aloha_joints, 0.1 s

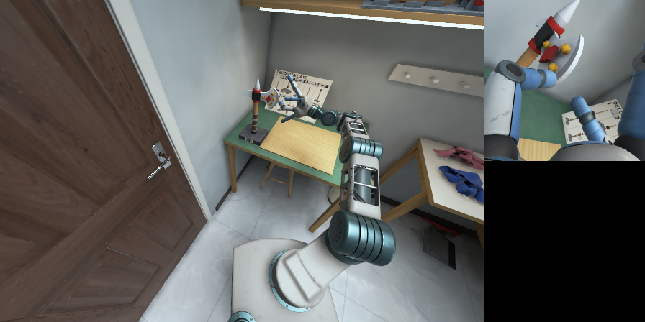R joints 62 -43 68 40 -62 -4 74, 826 -66 308, 73 68 -8, 69 -73 0, 33, tips 0 -27 155, 122 0 140, 0 25 154, -122 0 140. Torso joints 577. Base. Camera 17 163 765, 64 0 -77, 0 -100 0
[1.074, -0.748, 1.191, 0.699, -1.079, -0.070, 1.293, 0.21, 0.000, -0.027, 0.155, 0.122, 0.000, 0.140, 0.000, 0.025, 0.154, -0.122, 0.000, 0.140, 0.577, 0.000, 0.000, 0.000]

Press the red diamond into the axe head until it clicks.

[1.001, -0.694, 1.212, 0.663, -1.095, -0.058, 1.304, 0.28, 0.000, -0.032, 0.157, 0.124, 0.000, 0.138, 0.000, 0.032, 0.157, -0.124, 0.000, 0.138, 0.577, 0.000, 0.000, 0.000]
